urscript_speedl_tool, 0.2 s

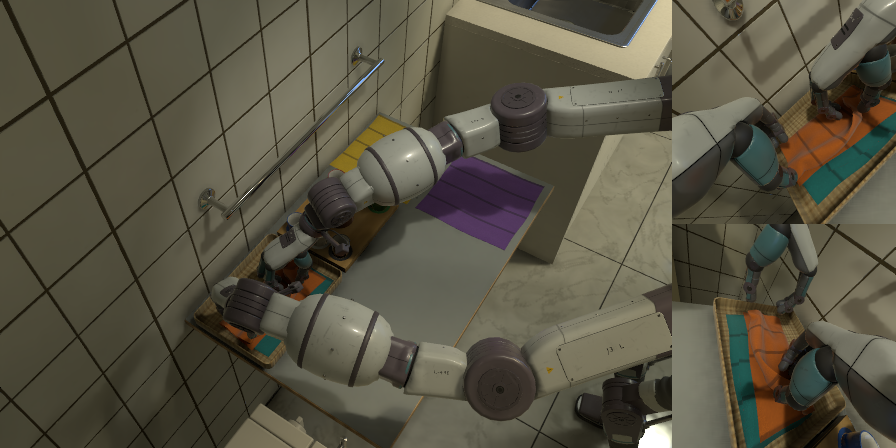R -140 1247 837, 1 100 0, -98 1 -22, 28, tips 21 34 153, 30 82 154, 6 82 154. L -232 1206 709, 0 100 0, 64 0 -76, 50, tips 21 -22 154, 30 -92 154, 6 -93 155. Base. Camera 1278, -2 78 63, 100 2 0

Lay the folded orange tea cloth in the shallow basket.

speedl(in_tool([-0.001, 0.001, 0.007, 0.00, 0.00, 0.00]), a=5) # right
rq_move(195) # right
set_thumb([0.000, 0.000, 0.000]) # right
set_index([0.000, 0.000, 0.000]) # right
set_middle([0.000, 0.000, 0.000]) # right
speedl(in_tool([-0.001, -0.002, -0.005, 0.00, 0.00, 0.00]), a=5) # left
rq_move(149) # left
set_thumb([0.000, 0.000, 0.000]) # left
set_index([0.000, 0.000, 0.000]) # left
set_middle([0.000, 0.000, 0.000]) # left
set_base([0.000, 0.000, 0.00])
